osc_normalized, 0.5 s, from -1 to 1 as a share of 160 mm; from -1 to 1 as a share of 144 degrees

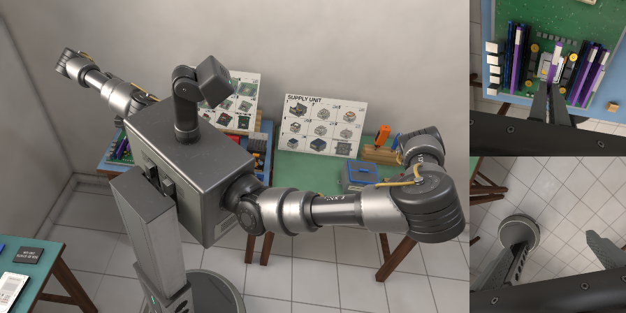R 400 -490 1321, 0 0 -100, 0 -100 0, 110. L 171 641 969, 0 0 -100, 63 -78 0, 5. Base. Camera -340 -548 2129, 50 47 -73, 72 -69 4

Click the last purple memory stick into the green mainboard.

[0.000, 0.000, 0.000, 0.000, 0.000, 0.000, -1.00, -0.288, 0.398, -0.181, 0.000, 0.000, 0.000, 0.99, 0.000, 0.000, 0.000]
